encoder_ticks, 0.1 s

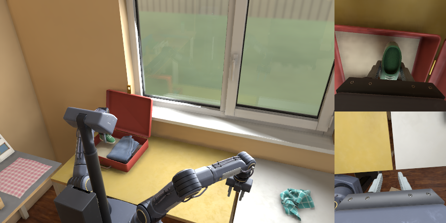R joints -65 -14 -99 84 -26 85 -36, 279 -541 203, 0 10 -100, 1 -100 -10, 44. L joints 9 50 -20 53 -4 71 68, 594 417 58, 0 0 -100, 100 -3 0, 51. Torso joints 419. Base. Camera -674 -630 1245, 78 35 -52, 39 -92 -3
1312,1883,918,3005,1753,3014,1639,44,2151,2613,1823,2654,2002,2860,2823,51,419,0,0,2048

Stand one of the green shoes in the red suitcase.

1312,1883,918,3005,1753,3013,1639,44,2155,2622,1824,2664,2003,2840,2823,41,419,0,0,2048
